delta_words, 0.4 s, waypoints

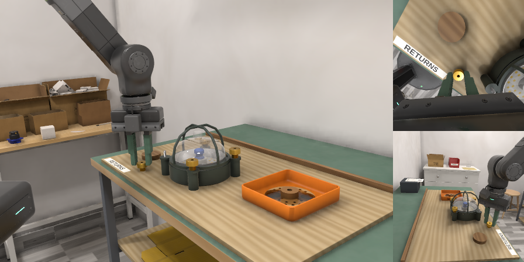R -141 262 798, 0 100 0, 99 0 -15, 24. Camera 298, -1 24 97, 100 5 0

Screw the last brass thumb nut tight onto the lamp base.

R right 10 up 28 near 5 ccw 23 close 23
